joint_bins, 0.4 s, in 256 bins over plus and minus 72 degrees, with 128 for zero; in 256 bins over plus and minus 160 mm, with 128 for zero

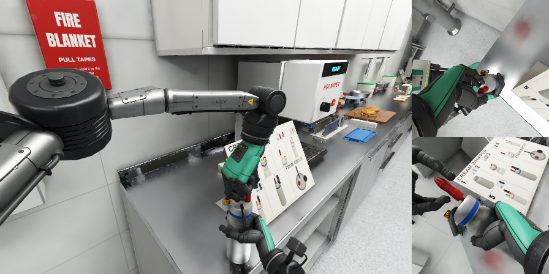R joints 20 18 -43 95 -142 7 -105, 514 92 114, 16 99 -4, 99 -16 3, 34, tips 16 15 124, 21 67 123, 4 61 124, -12 66 121, -27 81 109. L joints 115 16 -108 73 -64 99 2, 509 49 232, 24 -32 -92, 58 -71 40, 27, tips 15 -26 124, 24 -68 125, 7 -68 125, -10 -40 66, -22 -39 59. Torso joints 341. Base. Camera 108 28 535, 88 28 -39, 29 -96 -1

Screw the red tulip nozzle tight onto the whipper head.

128 128 128 128 128 128 128 53 128 128 128 128 128 128 128 128 128 128 128 128 128 128 128 129 126 124 122 145 121 192 73 128 128 128 128 128 128 128 128 128 128 128 128 128 128 128 127 128 128 128
